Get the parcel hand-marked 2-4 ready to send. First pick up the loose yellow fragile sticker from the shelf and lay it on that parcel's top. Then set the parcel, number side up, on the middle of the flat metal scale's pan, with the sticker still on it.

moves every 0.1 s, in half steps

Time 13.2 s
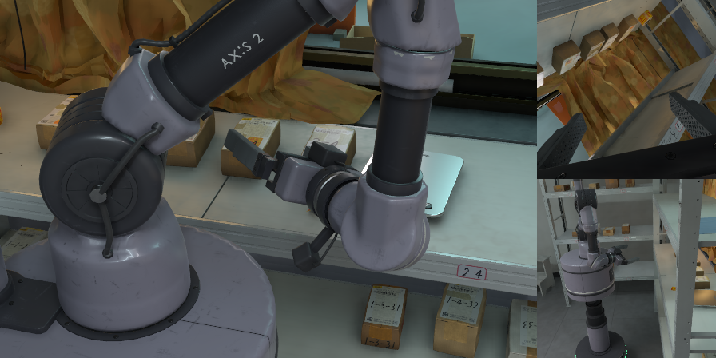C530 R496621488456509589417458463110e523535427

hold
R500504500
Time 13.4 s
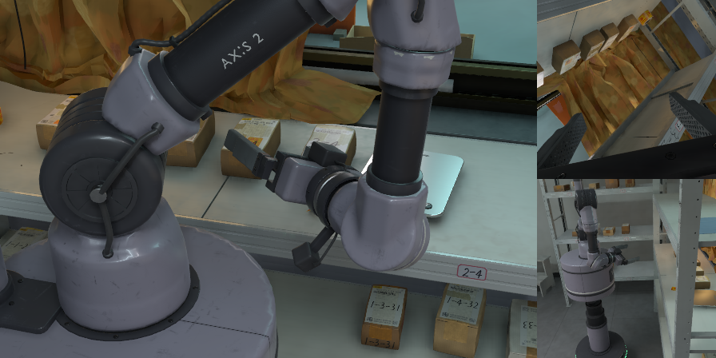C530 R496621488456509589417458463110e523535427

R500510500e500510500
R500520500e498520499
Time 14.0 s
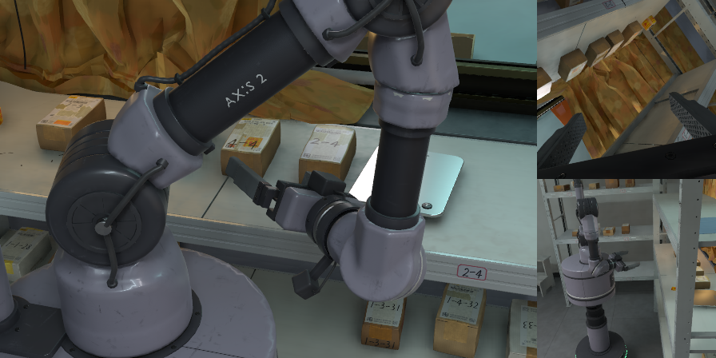C530 R496631488456509589417458463110e524545427

R500546500e503546499
R500540500e500540500
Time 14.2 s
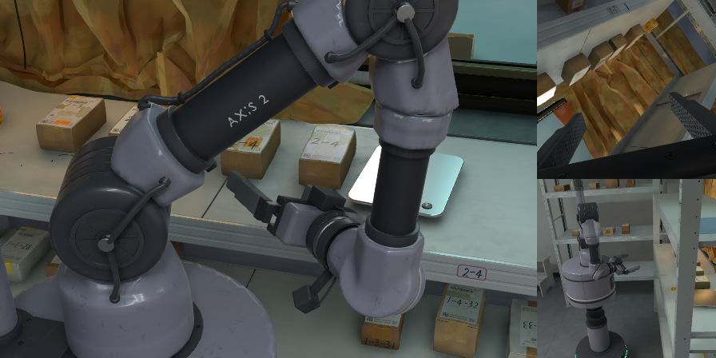C530 R496637488456509589417458463110e524550427

R500540500e500540500
R500542500e500542500
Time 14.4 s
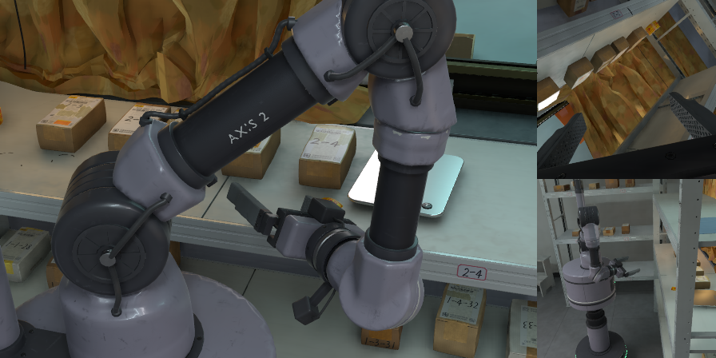C530 R496642488456509589417458463110e524555427

R500540500e498540499
R500540500e500540500
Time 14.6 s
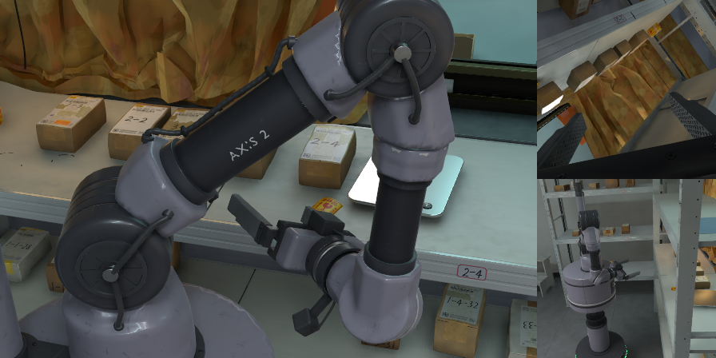C530 R496646488456509589417458463110e524559427

R500540500e500538500
R500540500e500540500
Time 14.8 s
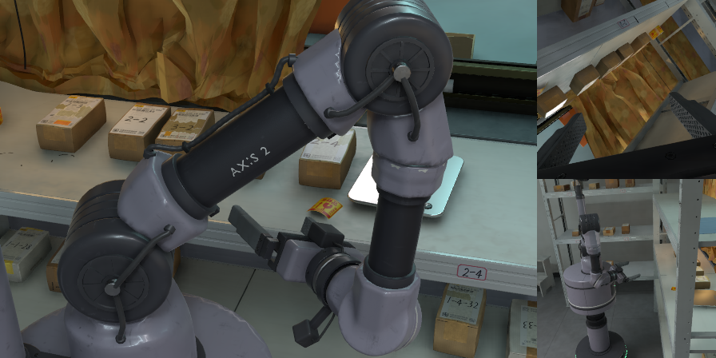C530 R496650488456509589417458463110e524564427

R500538500e498538499
R500540500e500540500
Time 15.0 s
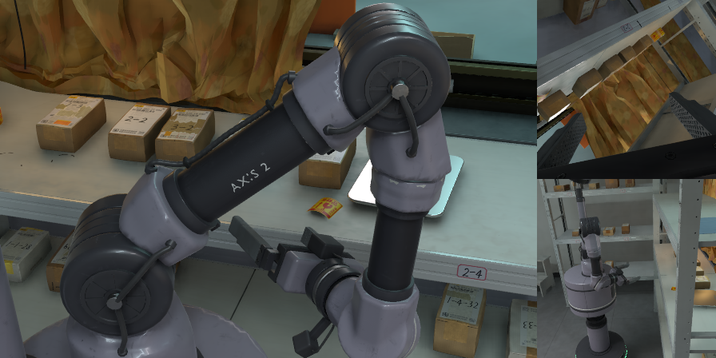C530 R496655488456509589417458463110e524568427

R500540500e500540500
R500540500e500540500
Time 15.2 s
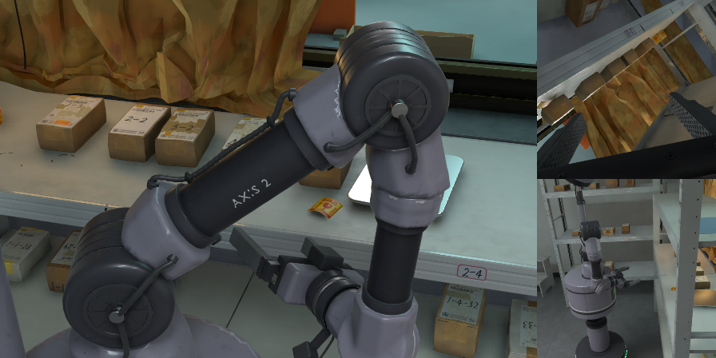C530 R496658488456509589417458463110e524572427

R500538500e498538499
R500538500e498538499
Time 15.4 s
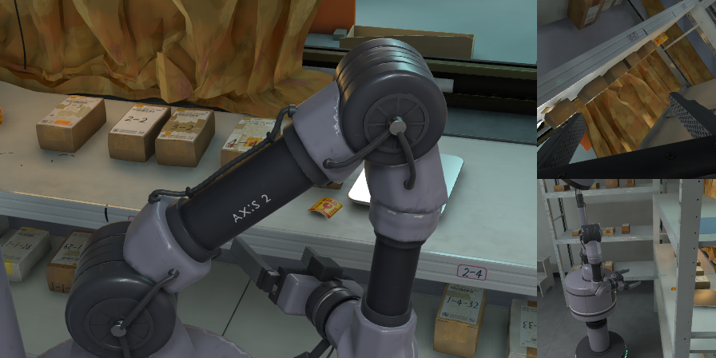C530 R496663488456509589417458463110e524577427

R500540500e500540500
R500540500e500538500
